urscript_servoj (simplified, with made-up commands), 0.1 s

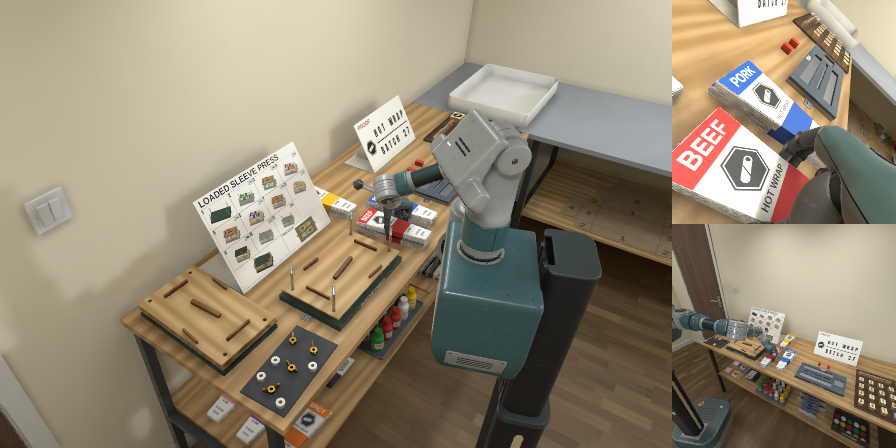R joints 93 102 -122 104 -133 79 -57, 272 -608 48, -1 0 -100, -29 -96 0, 66, tips 15 6 125, 24 88 126, 6 86 125, -10 40 61, -21 40 55. Torso joints 713. Base. Camera 128 706 1062, 20 -77 -61, -97 -24 0
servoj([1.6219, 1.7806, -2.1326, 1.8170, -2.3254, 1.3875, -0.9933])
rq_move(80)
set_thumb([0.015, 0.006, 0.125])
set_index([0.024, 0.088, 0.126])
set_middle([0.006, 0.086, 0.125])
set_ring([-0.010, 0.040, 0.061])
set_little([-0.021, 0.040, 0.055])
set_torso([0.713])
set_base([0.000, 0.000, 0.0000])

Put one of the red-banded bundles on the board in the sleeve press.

servoj([1.6367, 1.8363, -2.0145, 1.8726, -2.3050, 1.5010, -1.0607])
rq_move(119)
set_thumb([0.016, 0.031, 0.123])
set_index([0.023, 0.075, 0.125])
set_middle([0.006, 0.074, 0.123])
set_ring([-0.010, 0.040, 0.059])
set_little([-0.021, 0.040, 0.054])
set_base([0.000, 0.000, -0.0002])
